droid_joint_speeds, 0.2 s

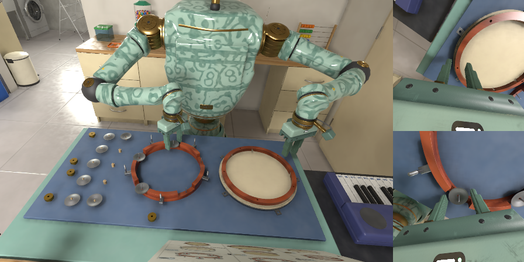R joints 66 37 -79 127 102 -120 74, 360 -124 37, 0 0 -100, 79 -62 0, 53. L joints 76 65 -73 121 113 -110 115, 430 296 97, 0 1 -100, 42 -91 0, 32. Torso joints 254. Base. Camera 991 -28 603, -78 -1 -62, -5 100 5

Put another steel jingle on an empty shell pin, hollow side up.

[0.00, 0.00, 0.00, 0.01, 0.00, 0.00, 0.01, 0.49, 0.00, 0.00, 0.00, 0.00, 0.00, 0.00, 0.00, 0.71, 0.000, 0.000, 0.000, 0.00]
